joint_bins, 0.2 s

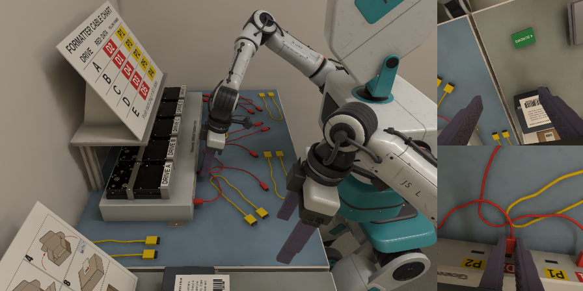R joints 126 17 -125 99 108 -62 78, 504 -81 38, 26 -3 -97, 12 99 0, 14. L joints 151 70 -113 115 115 -100 30, 376 321 208, 25 -7 -97, 26 97 0, 90. Torso joints 245. Base. Camera 540 712 722, -8 -80 -60, -99 11 -1

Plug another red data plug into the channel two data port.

125 128 128 121 128 127 122 0 128 128 128 128 128 128 128 179 128 128 128 128
